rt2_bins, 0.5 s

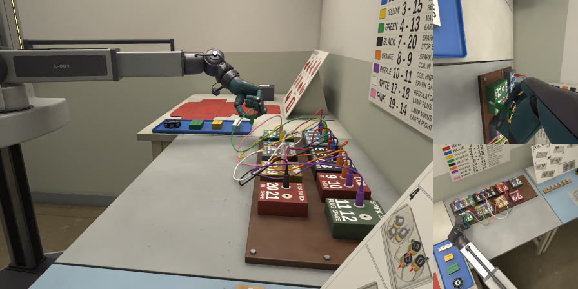R 805 138 85, 19 -66 -72, 93 35 -8, 0, tips 19 37 104, 20 57 103, 7 33 70, -8 29 64, -17 31 57. Base. Camera 895 -839 314, -20 93 -30, 98 20 -2

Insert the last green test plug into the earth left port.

0 183 135 142 72 92 113 255 128 128 128 128 128 128 128 128 128 128 128 128 128 128 128 128 128 128
